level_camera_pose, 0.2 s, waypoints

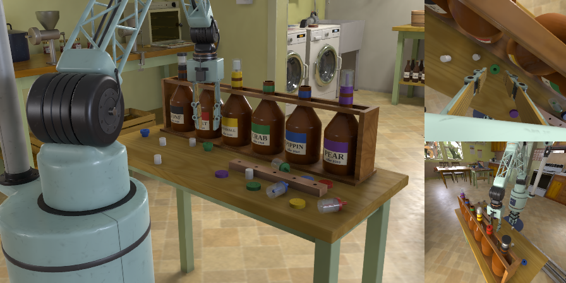R -32 474 1656, 0 100 -1, 94 -1 -33, 54. Camera 586, -1 32 95, 100 3 0
R492618664500600499594499467054

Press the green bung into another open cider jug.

R492627664500600500596500470054
